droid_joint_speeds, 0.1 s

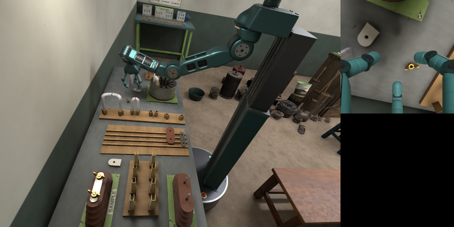R joints -11 52 54 -42 -106 -104, 614 33 103, -9 -2 -100, -19 98 0, 64, tips 0 -41 153, 35 20 152, -35 20 152. Torso joints 662. Base. Camera 176 898 699, 14 -76 -64, -94 -31 16

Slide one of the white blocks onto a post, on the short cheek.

[0.19, 0.11, -0.54, 0.03, 0.24, 0.48, 0.56, 0.000, 0.000, 0.000, 0.000, 0.000, 0.000, 0.000, 0.000, 0.000, 0.000, 0.000, 0.000, 0.00]
